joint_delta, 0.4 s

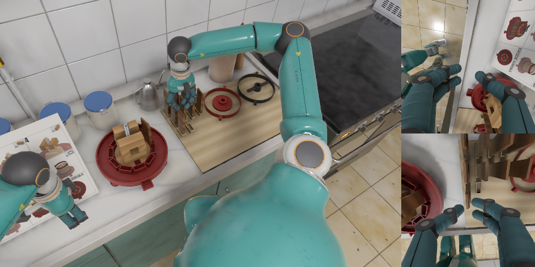R joints 109 78 -97 104 -75 79 -26, 461 -296 175, 0 -2 -100, -33 -94 2, 12, tips 0 -15 146, 12 14 146, -12 14 146. L joints 107 72 -78 118 -72 83 57, 400 166 222, 2 -9 -100, 98 -19 4, 22, tips 0 20 145, 12 -19 147, -12 -19 146. Torso joints 474. Base. Camera 26 197 924, 33 -48 -81, -77 -64 6

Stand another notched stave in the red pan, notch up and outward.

R485496497503488484504504t500498500i500502500m500502500 L500500500500500500500501t500500500i500500500m500500500
